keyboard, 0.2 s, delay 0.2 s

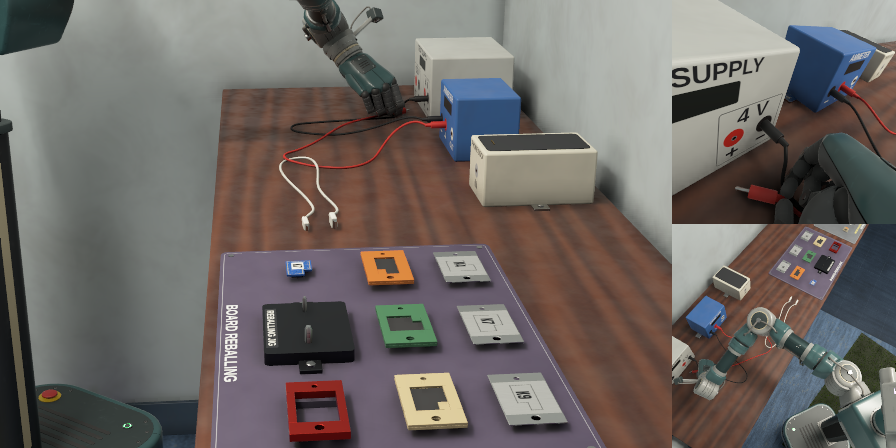R 107 536 2007, 32 94 14, 52 -5 -85, 0, tips 17 40 107, 19 55 108, 6 44 69, -10 40 61, -21 40 55. Base. Camera 536, 0 35 94, 100 0 0

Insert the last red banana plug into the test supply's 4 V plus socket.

> a3 w4 i1 e3 middle 0 0 -1 little 0 1 -1
